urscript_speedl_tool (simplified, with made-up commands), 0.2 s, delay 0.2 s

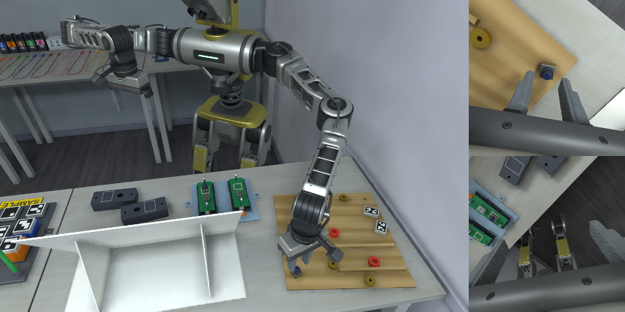R -303 463 788, 0 100 0, -90 0 43, 110. L 148 711 433, 0 100 0, -89 0 -45, 34. Base. Camera 772, -2 63 77, 100 2 0

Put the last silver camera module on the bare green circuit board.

right: speedl(in_tool([0.000, 0.000, 0.000, 0.00, 0.00, 0.00]), a=5)
right: rq_move(0)
left: speedl(in_tool([0.000, -0.001, 0.052, 0.00, 0.00, 0.00]), a=5)
left: rq_move(177)
set_base([0.000, 0.000, 0.00])
